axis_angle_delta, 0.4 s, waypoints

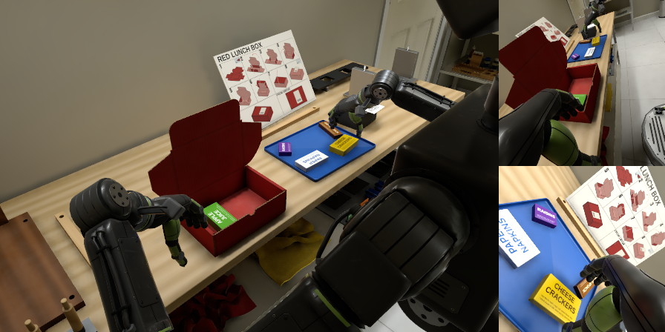R 502 -397 877, 5 -24 -97, 99 13 2, 77, tips 15 1 124, 21 93 125, 4 92 125, -12 93 122, -28 94 107. L 379 290 961, -18 -20 -96, -51 85 -8, 75, tips 15 -1 124, 21 -92 125, 4 -91 125, -12 -92 122, -27 -93 108. Base. Camera -67 532 1482, 61 -54 -58, -68 -74 -3

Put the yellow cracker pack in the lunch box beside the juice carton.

right position: -0.1 0.3 -2.5; rotation: -0.01 0.07 -1.00 1.0; gripper: 7.9; thumb: 0.0 -0.1 0.0; index: 0.0 0.0 0.0; middle: 0.0 0.0 0.0; ring: 0.0 0.0 0.0; little: 0.0 0.0 0.0
left position: 0.0 0.0 0.0; rotation: -0.96 -0.27 -0.03 0.1; gripper: 7.5; thumb: 0.0 -0.1 0.0; index: 0.0 0.0 0.0; middle: 0.0 0.0 0.0; ring: -0.1 0.0 0.0; little: 0.0 0.0 0.1
base: 0.0 0.0 0.0
